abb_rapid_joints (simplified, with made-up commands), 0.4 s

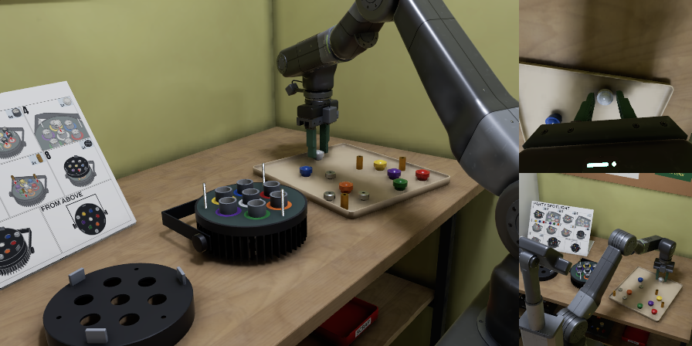R joints 21 57 49 0 73 -21, 658 -304 32, 0 0 -100, 0 -100 0, 40. Torso joints 401. Base. Camera -49 677 414, 64 -69 -34, -74 -67 -4
MoveAbsJ [21.3,57.1,49.4,-0.2,73.3,-21.0], v10, fine, tool0;
g_MoveTo 39.6;
Set_torso [401.5];
Set_base [0.0,0.0,0.0];

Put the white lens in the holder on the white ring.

MoveAbsJ [21.3,57.2,49.5,-0.2,73.2,-21.0], v10, fine, tool0;
g_MoveTo 0.0;
Set_base [0.0,0.2,0.0];
